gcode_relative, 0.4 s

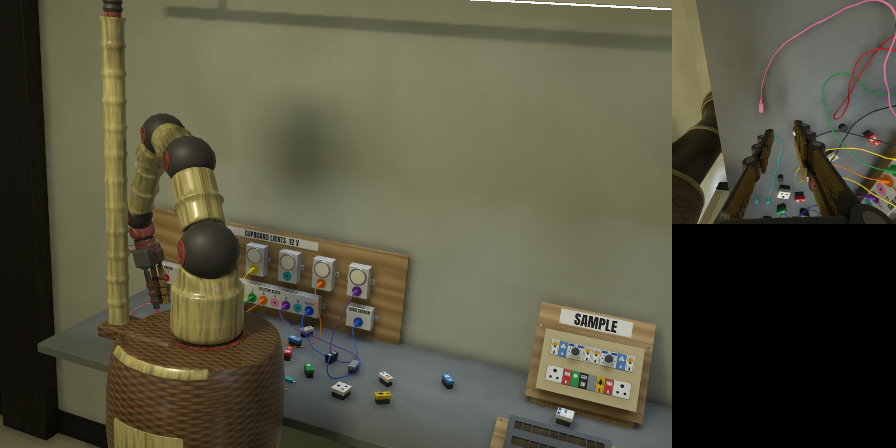R 474 451 151, 4 -24 -97, 99 14 0, 33. Base. Camera -1086 -675 968, 91 32 -27, 35 -93 8

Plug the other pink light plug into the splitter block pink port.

G91 G1 X-47.1 Y1.8 Z-53.2 A-0.3 B-0.2 C-6.1 S32.7
